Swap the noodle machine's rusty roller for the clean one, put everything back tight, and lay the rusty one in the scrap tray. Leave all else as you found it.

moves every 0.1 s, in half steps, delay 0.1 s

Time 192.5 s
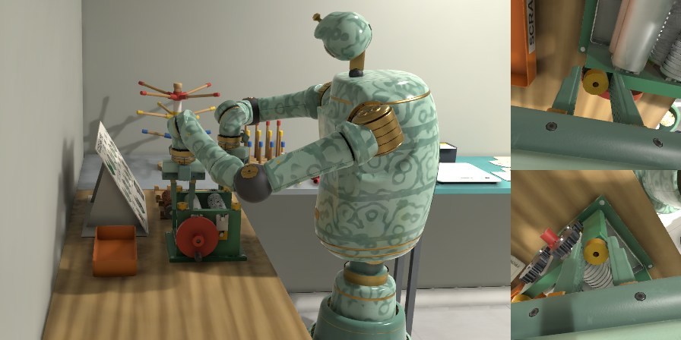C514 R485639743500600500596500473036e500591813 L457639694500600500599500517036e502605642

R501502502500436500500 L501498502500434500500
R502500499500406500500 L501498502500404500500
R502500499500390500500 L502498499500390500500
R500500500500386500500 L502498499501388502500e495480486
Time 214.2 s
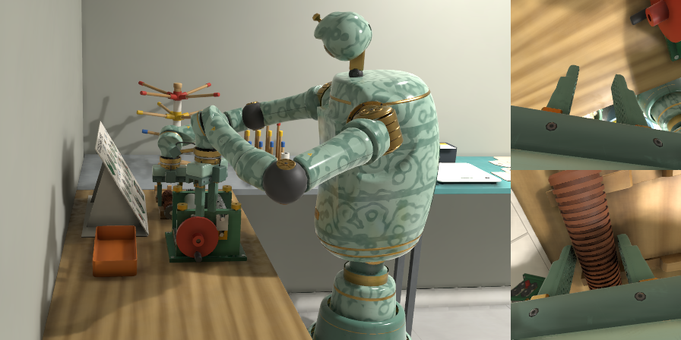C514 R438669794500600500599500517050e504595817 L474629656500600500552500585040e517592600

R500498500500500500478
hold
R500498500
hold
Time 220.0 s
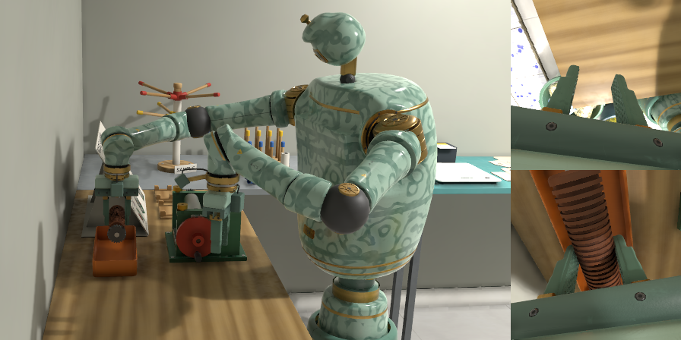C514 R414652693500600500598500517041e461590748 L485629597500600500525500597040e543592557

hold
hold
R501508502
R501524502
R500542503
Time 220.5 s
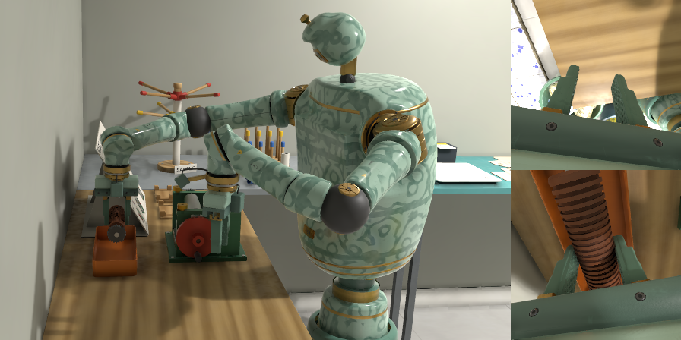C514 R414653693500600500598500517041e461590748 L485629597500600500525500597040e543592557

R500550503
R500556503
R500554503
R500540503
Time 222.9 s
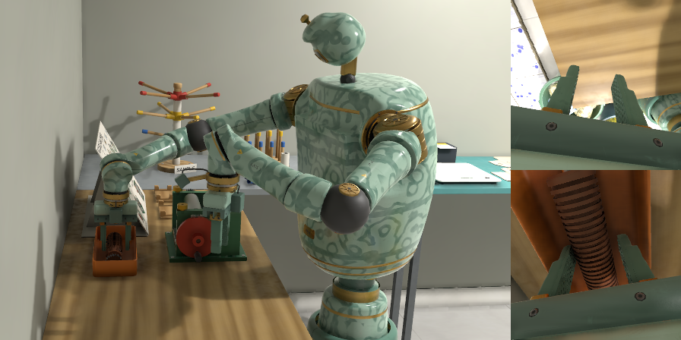C514 R413669694500600500598500517050e463598745 L485629597500600500525500597040e543592557

R529434499
R548430497
R560428498
R565428497
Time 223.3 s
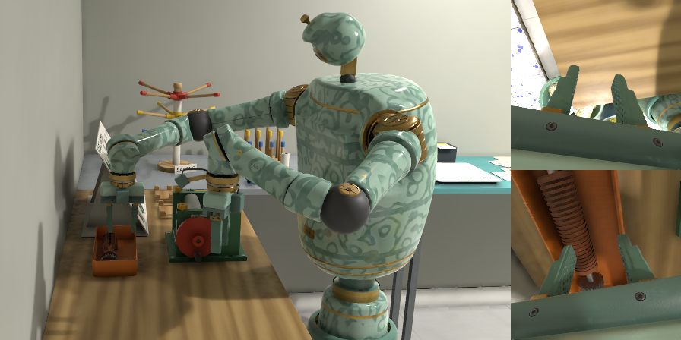C514 R419655694499600500598501517050e462592751 L485629597500600500525500597040e543592557

R562428497
R558432497
R546446498
R530460497
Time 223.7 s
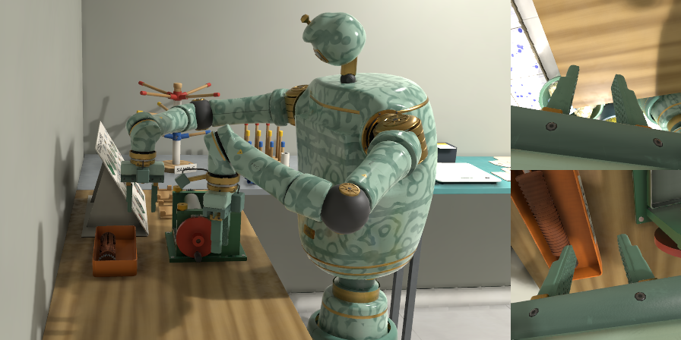C514 R433639693499600500598501517050e463584760 L485629597500600500525500597040e543592557

R514478499
hold
hold
hold
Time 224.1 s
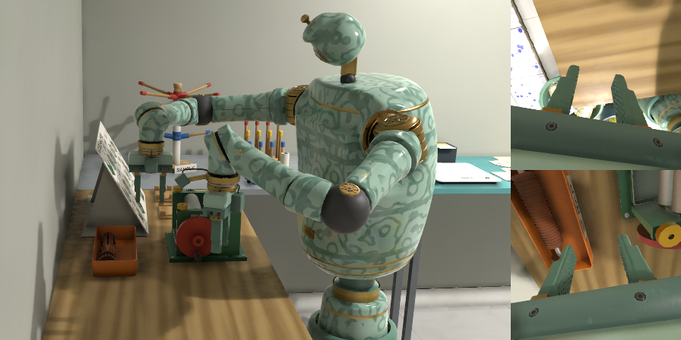C514 R435635693499600500598501517050e463583760 L485629597500600500525500597040e543592557

hold
hold
hold
hold
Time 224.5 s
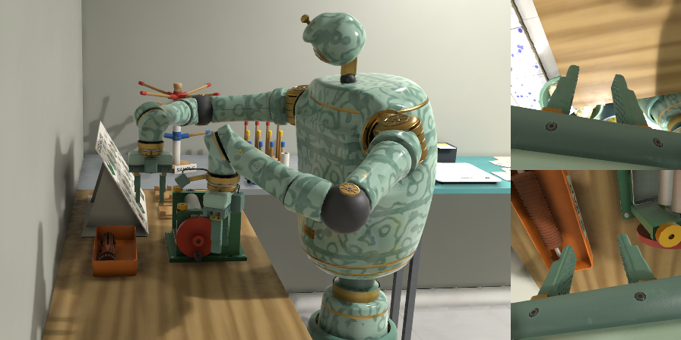C514 R435635693500600500598500517050e463583760 L485629597500600500525500597040e543592557

hold
hold
hold
hold
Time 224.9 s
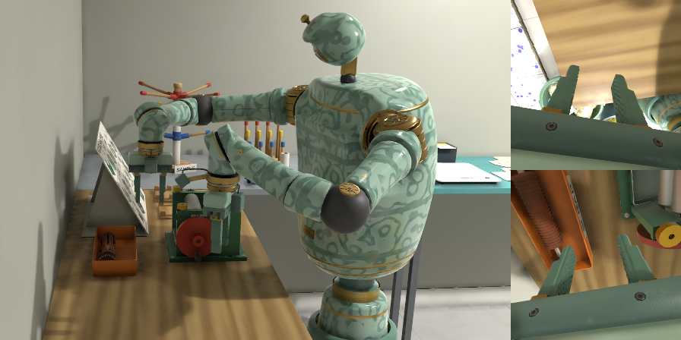C514 R435635693500600500598500517050e463583760 L485629597500600500525500597040e543592557

done
